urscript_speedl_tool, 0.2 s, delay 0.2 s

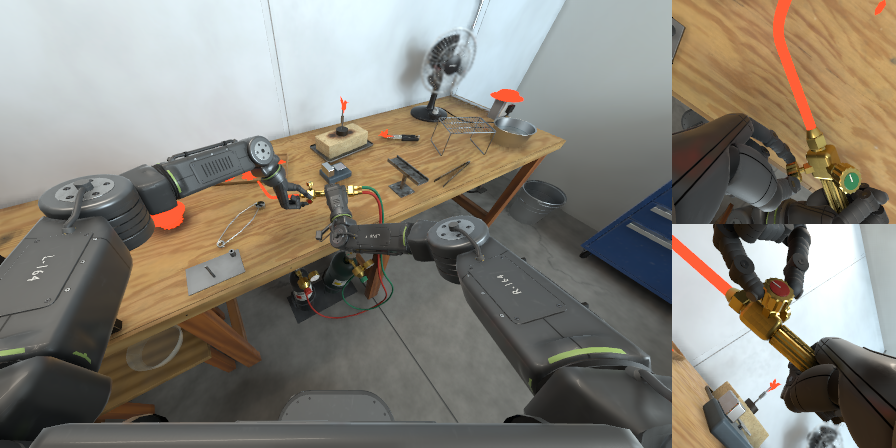R -16 484 571, -4 43 90, -25 -88 41, 0, tips 12 56 88, 18 37 56, 7 35 55, -10 30 48, -18 30 47. L -85 455 493, 86 47 21, 40 -86 30, 5, tips 12 -28 103, 18 -53 106, 6 -38 52, -9 -37 47, -17 -32 45. Base. Head 0 49. Camera 1356, 0 75 66, 100 0 0

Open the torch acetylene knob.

speedl(in_tool([0.000, 0.000, 0.000, 0.00, 0.00, 0.00]), a=5) # right
rq_move(255) # right
set_thumb([0.000, 0.000, 0.000]) # right
set_index([0.000, 0.000, 0.000]) # right
set_middle([0.000, 0.000, 0.000]) # right
set_ring([0.000, 0.000, 0.000]) # right
set_little([0.000, 0.000, 0.000]) # right
speedl(in_tool([0.000, 0.000, 0.000, 0.00, 0.00, 0.00]), a=5) # left
rq_move(255) # left
set_thumb([-0.017, 0.057, 0.059]) # left
set_index([-0.004, -0.008, 0.005]) # left
set_middle([0.000, 0.005, 0.040]) # left
set_ring([0.000, 0.010, 0.032]) # left
set_little([-0.004, -0.004, 0.013]) # left
set_base([0.000, 0.000, 0.00])
set_head([0.00, 0.00])
